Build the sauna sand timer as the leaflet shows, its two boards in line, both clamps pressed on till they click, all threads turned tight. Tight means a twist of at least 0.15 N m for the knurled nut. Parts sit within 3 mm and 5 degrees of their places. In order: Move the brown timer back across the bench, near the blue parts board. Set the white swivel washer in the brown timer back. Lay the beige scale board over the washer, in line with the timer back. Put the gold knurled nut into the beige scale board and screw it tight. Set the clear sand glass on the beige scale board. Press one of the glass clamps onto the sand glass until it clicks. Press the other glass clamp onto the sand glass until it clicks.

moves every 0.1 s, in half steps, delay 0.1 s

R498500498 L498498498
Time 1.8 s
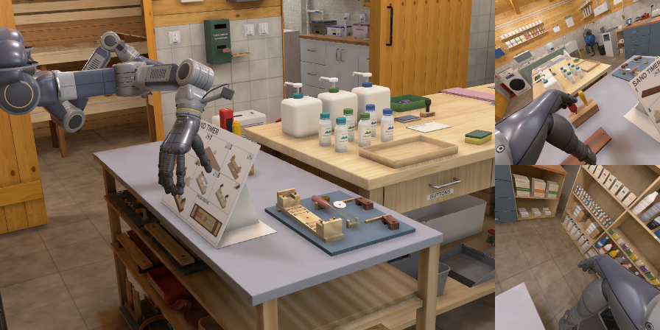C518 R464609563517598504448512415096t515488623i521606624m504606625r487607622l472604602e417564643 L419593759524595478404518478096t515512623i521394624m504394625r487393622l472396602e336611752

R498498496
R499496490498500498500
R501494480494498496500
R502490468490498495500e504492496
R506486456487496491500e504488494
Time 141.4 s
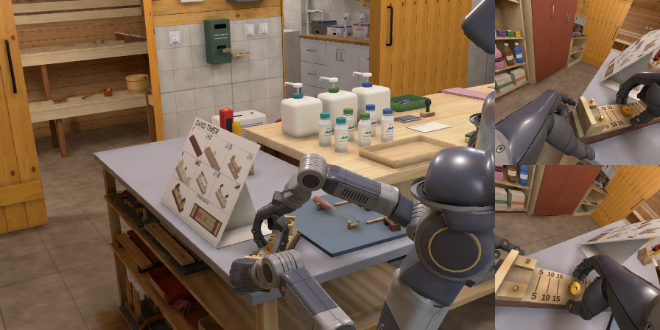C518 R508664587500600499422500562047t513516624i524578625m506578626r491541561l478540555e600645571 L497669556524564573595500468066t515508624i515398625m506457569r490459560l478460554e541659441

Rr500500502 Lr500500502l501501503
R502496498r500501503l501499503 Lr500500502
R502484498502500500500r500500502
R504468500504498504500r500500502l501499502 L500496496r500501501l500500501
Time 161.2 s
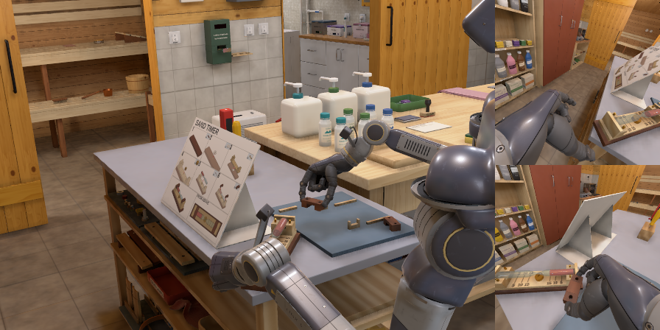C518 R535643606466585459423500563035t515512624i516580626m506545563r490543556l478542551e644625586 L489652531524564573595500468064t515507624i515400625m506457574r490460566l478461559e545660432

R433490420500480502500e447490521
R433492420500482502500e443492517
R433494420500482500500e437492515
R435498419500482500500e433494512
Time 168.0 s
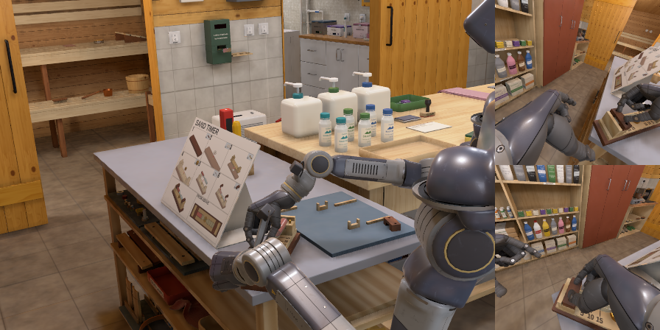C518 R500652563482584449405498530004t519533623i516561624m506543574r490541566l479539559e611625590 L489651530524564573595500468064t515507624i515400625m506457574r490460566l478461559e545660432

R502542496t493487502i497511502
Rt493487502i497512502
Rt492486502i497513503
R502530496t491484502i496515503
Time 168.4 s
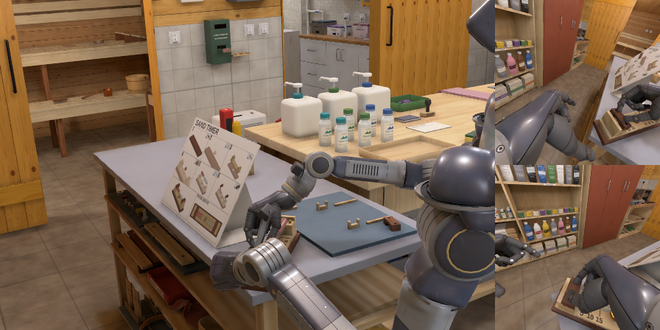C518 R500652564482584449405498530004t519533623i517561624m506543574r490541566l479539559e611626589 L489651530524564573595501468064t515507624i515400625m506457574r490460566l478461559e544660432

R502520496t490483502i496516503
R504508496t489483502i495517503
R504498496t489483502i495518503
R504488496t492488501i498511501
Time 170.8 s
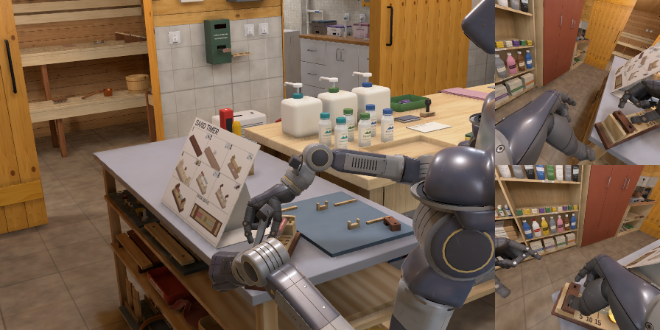C518 R501647564484585450405501532020t515522624i515571625m506543574r490541566l479539559e610623591 L489652531524564573595500468061t515506624i515402625m506457574r490460566l478461559e545660432

R541466558508520492500t500478500i500521500e531472516 Lt500490501i500509501m500500498r500500498l501500499
R554472569508522492500e543472516 Lt500503499i500497499m500500501r500500501l500500501
R562480575509524489500e551474513 Lt500497500i500503500m499500500r500499500l500499500
R568488574509526489500e552480507 Lt500505499i500494499m500500501r500500501l500500501
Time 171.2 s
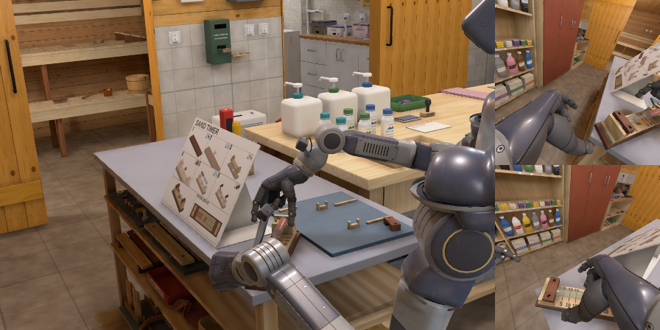C518 R510641578482589458412504547056t515498624i515595626m506543574r490541566l479539559e617617594 L489652531524564573595500468052t515499625i515408626m506457573r490460565l479461559e544660432

R570494570509524489500e554484503 L502500500
R574498566509524489500e556488499 L507510510
R578500564509524489500e556486497 L511518521500498500500
R580502562509526487500 L518526533
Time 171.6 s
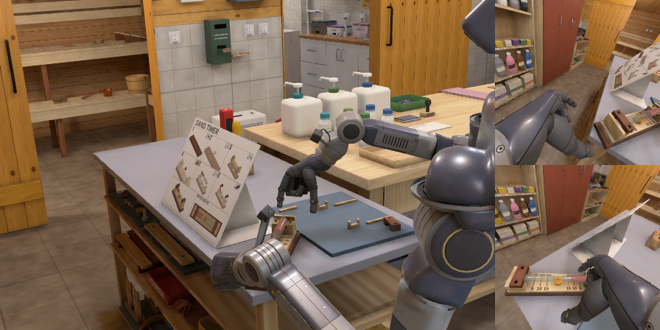C518 R526640594482593468423507564057t515497624i515596626m506543574r490541566l479539559e630613595 L490653532524564573595500469057t515502625i515404626m506457574r490460566l479461560e545660432

R581504558509526487500 L522534541500498500500
R585506553509524489500 L522536543
R587508549509524489500e559492483 L522536543500496500500
R589510545511524487500e557488481 L522530539
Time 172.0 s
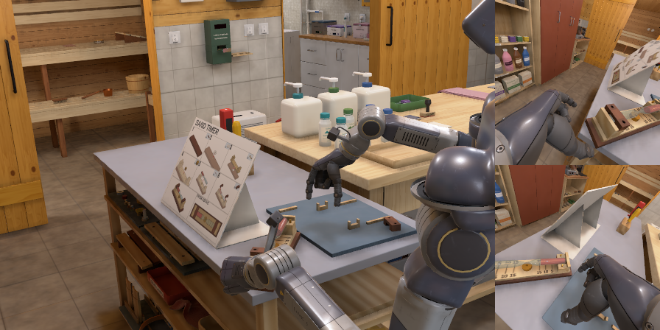C518 R545642608484596478438508578057t515497624i515596626m506543574r490541566l479539559e644612593 L494661542523565573595500470057t515502625i515404626m506457574r490460566l479461560e546661435

R589510543511524487500e555494477 L518524535
R590514537509526489500e553498473 L514520531
R592518533509526489500e554502469 L512516527
R594522529509524487500e552504465 L507512524
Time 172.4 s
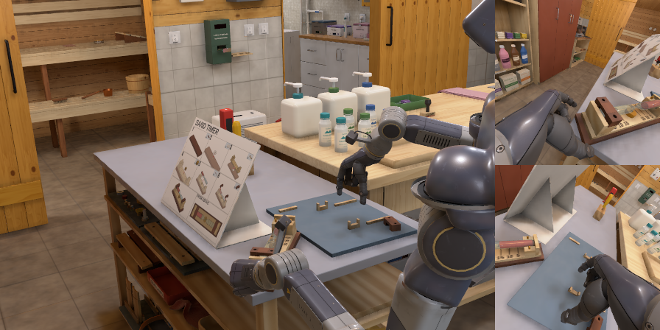C518 R565645618489599488455506589057t515497624i515596626m506543574r490541566l479539559e657611587 L498666550522565573596500471057t515502625i515404626m506457574r490460566l479461560e545660437

R592524525509524489500e548508461 L507510522
R581526518507522490500e542510464 L507508522
R571530512508520492500e532512466 L507506518
R552530507506516494500e523512473 L503504510
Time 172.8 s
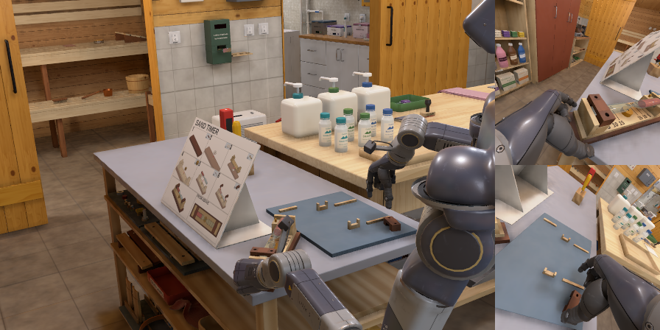C518 R584651624496600496471503596057t515497624i515596626m506543574r490541566l479539559e668613579 L499669556522565573596500471057t515502625i515404626m506457574r490460566l479461560e543659440

R536528502506512494500e513510481
R522526499504508494500
R512524497502506496500 L502498496
R506520500502504498500
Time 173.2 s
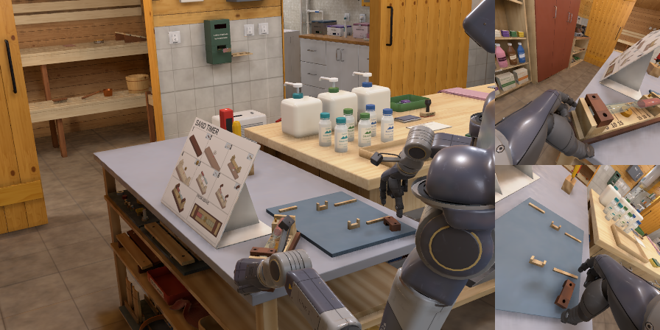C518 R592658625499600499480501598057t515497624i515596626m506543574r490541566l479539559e672615573 L500669556522564573596500471057t515502625i515404626m506457574r490460566l479461560e543659441

R502516498
hold
R500500498
hold
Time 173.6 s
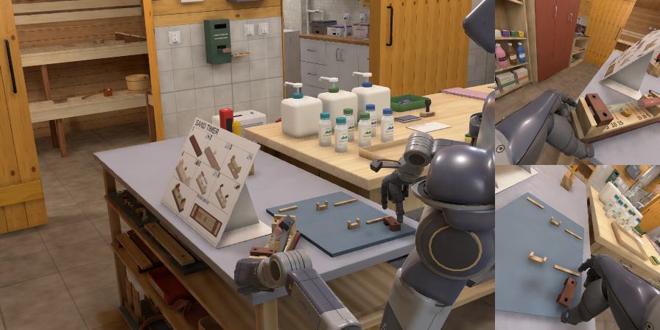C518 R592661625500600500481500598057t515497624i515596626m506543574r490541566l479539559e672617572 L500669556522565573596500471057t515502625i515404626m506457574r490460566l479461560e543659441

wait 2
R502506498t501505500i500495500
R502514496
R500516496t500505500
R500516498t500505500i500496500
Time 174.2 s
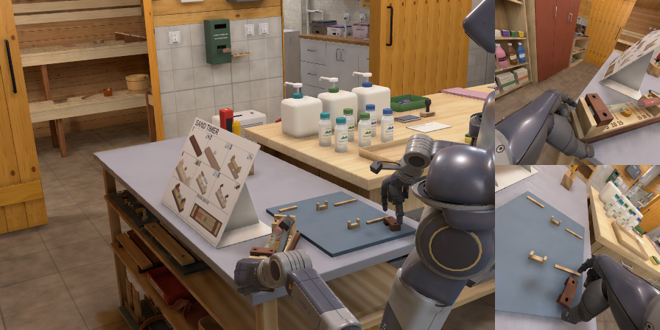C518 R592662625500600500481500598051t515501624i515592626m506543574r490541566l479539559e671618572 L500669556522565573596500471057t515502625i515404626m506457574r490460566l479461560e543659441

R502518498t500505500i500495500
R502516498
R500508496t500504500i500496500
Rt500504500i500495500
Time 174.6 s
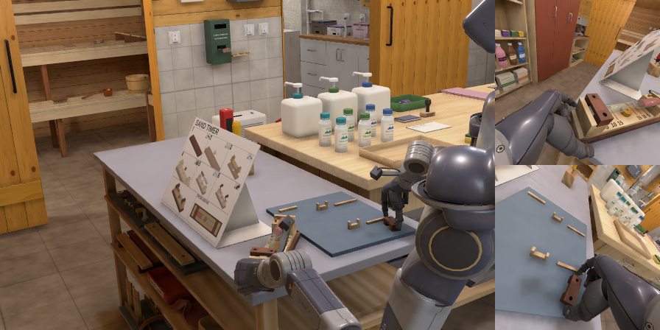C518 R592666625500600500481500598044t515506624i515587625m506543574r490541566l479539559e671620571 L500669556522565573596500471057t515502625i515404626m506457574r490460566l479461560e543659441

Rt500504500
Rt500504500i500495500
Rt500504500i500495500
Rt500499500i500499500
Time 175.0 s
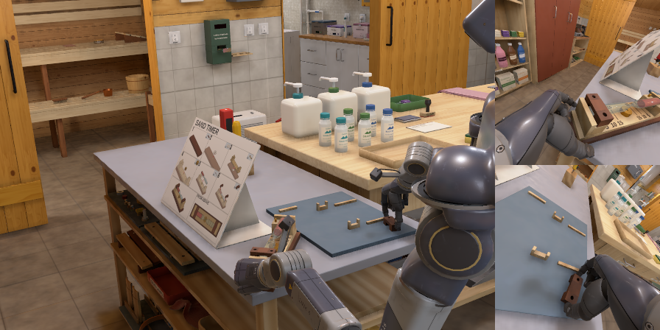C518 R592667625500600500481500598036t515511624i515581626m506543574r490541566l479539559e671621571 L500669556522565573596500471057t515502625i515404626m506457574r490460566l479461560e543659441

Rt500505500i500495500r500500499
Rt501511499i501489499m500500497r500500497l500500498
Rt501517498i501485498
Ri501485498m500500497r500500497l501500497
R500496498t500517498i501483497m500500497r500500497 Lt500497500i500503500
R500484498t501517498m500500497l501501498 Lt500496500i500504500
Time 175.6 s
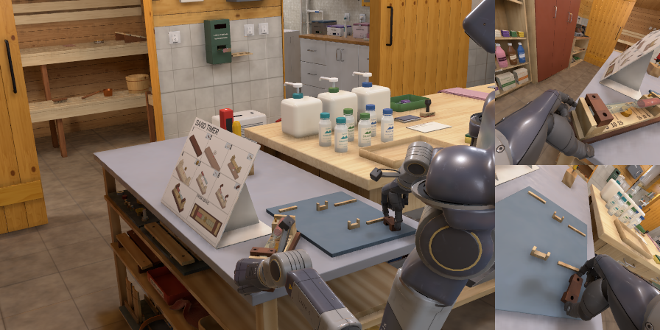C518 R592667625500600500481500598034t515512624i515580625m506543571r490541563l479539557e671621571 L500669556522565573596500471057t515502625i515404626m506457574r490460566l479461560e543659441

R498470500500496500500m500500497r500500497l500500498e503480512 Li500504500
R484456507500488500500m500500497l500500498e497468524 Lt500496500i500504500
R467444514500478500500m500500497r500500497l500500498e486464535 Lt500496500i500504500
R443444521500470500500e470462546 Li500504500
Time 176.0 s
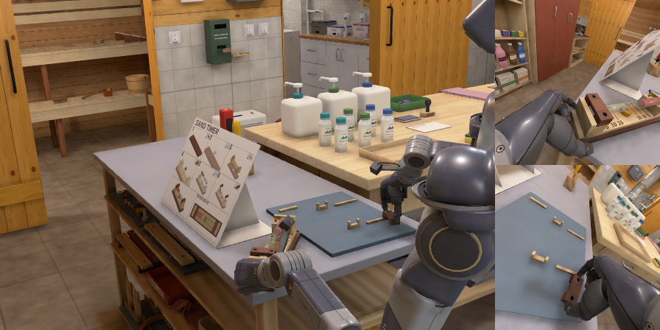C518 R590661626500600500477500597034t515512624i515579625m506544567r491540560l479540554e671617573 L500669556522565573596500471050t515498625i515408626m506457574r490460566l479461560e543659441

R421448524500466500500t500517498m500500497r499501497l500501498e455464555 L500500498t500496500i500504500
R409454519500464502500e443468555 Li500504500
R405458513502464502500e437472552 Lt500497500i500504500
R404464505502466500500m500501499r500501499l500501499e434476546 Lt500501500i500504500
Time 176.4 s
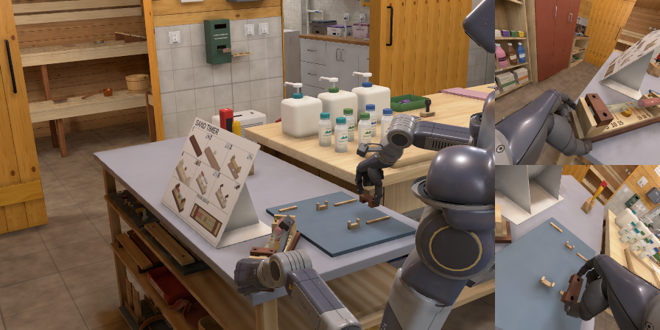C518 R574650631500600499453501588034t515512624i515579625m506544564r490541557l479540552e662609585 L500669556522565573596500471044t516494625i515414626m506457574r490460566l479461560e543659441

R404468497500466500500e432480540 Lt499500500i500501500
R401474489500464502500e430484534 Lt500493500i500506500m500500499r500500499l500500499
R401478481502464502500e426484530 Lt500493500m500500498r500500498l500499498
R402482471500464502500 Lt500493500i500506500m500500497r500500497
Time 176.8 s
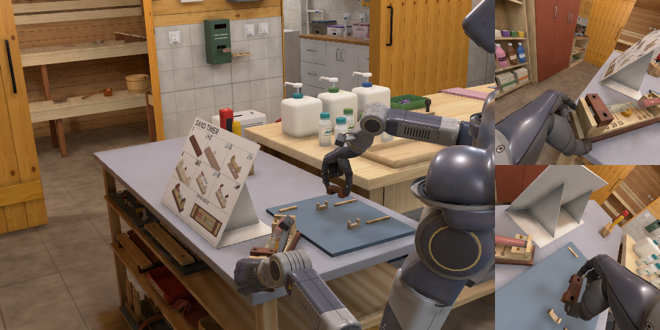C518 R552643631500600499431501572035t515512624i515579625m506544563r490542556l478541551e646603594 L500669556522564573596500471042t515493625i515416626m506457574r490460566l479461559e543659441

R404486463500466500500 Lt500492499i500507499m500500497l501499498
R407492455502466500500r500501499 Lt500490499i500508499m500500497r500500497l501500498
R415498451500466502500e434500508 Lt500489499i500510499m500500497l500500498
R429508452500470502500e444504503 Lt500487499i500512499r500499498l500500498
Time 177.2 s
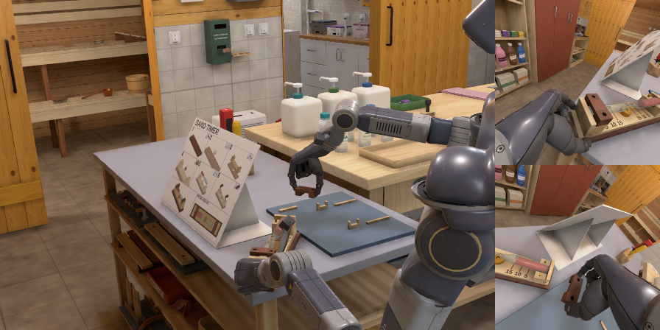C518 R531641624501600500414501551035t515512624i515579625m506544563r490542556l478541551e629602598 L500669556522564573596500471036t516490624i516420625m506456570r490460563l479460557e543659441

R445514455500476502500e454508501 Lt500486499i501513499m500500498r500499498l500499498
R462520464500480500500 Lt500484498i501514498m500499498r500499498
R477524475500484500500 Lt500483498i501516498m500499498r500499498l500499498
R487524485500488502500
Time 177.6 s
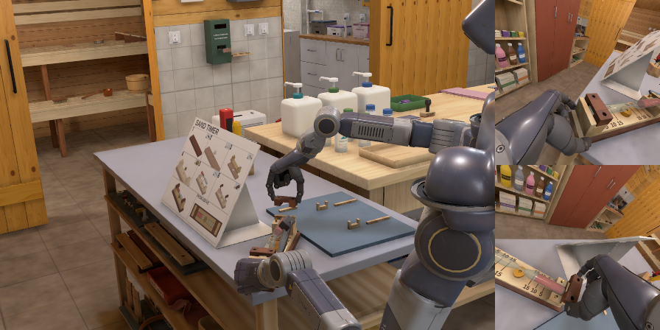C518 R518644615501600499406501533035t515512624i515579625m506544563r490543556l478541551e619603599 L500669556522564573596500471035t516489624i516420626m506456567r490459560l478459554e543659441

R496524492500492502500 Lt500481498i501518497m500500498r500499498
R500518496 Lt500480498i501519497l500500499
R502512496 Lt500479497i501521496m500500498r500499498l500500499
R502506496
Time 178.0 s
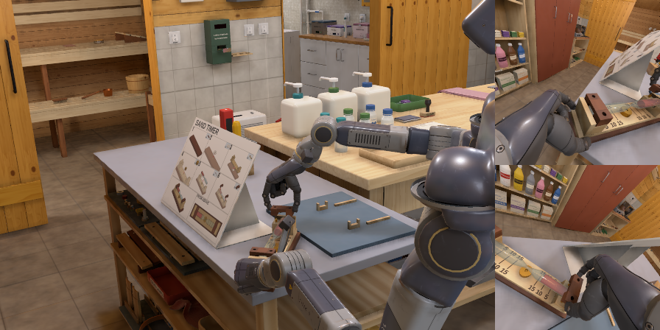C518 R516649613500600499404500527035t515512624i515579625m506544563r490543556l478541551e618607598 L500669556522564573596500471035t516488624i516421626m506456565r490458558l478459553e543659441

hold
R500498498 Lt501479497m500499499r499499499l500499499
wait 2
R502500496
R504502496500502498500
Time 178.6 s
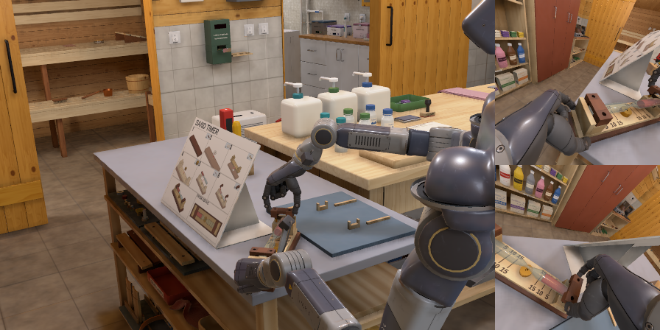C518 R516650613500600499404500527035t515512624i515579625m506544563r490543556l478541551e618607598 L500669556522564573596500471035t516488624i516421625m506455563r489457556l478458551e543659441

R504502496
R502502496
R502506496
R502508498
